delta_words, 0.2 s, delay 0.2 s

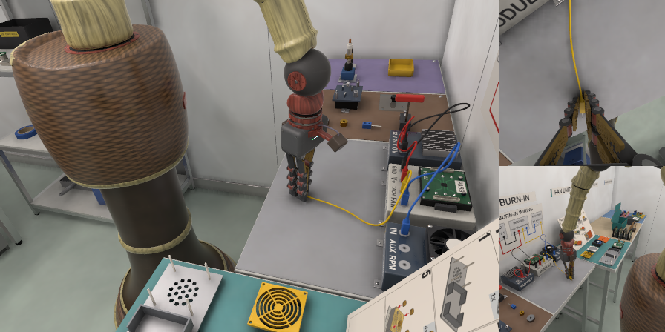R 65 519 620, -5 100 5, -71 0 -70, 11. Base. Camera 541, -6 58 81, 99 10 0

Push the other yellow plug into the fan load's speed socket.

R right 2 up 30 near 6 tipnear 1 tipright 1 close 11 B500500500
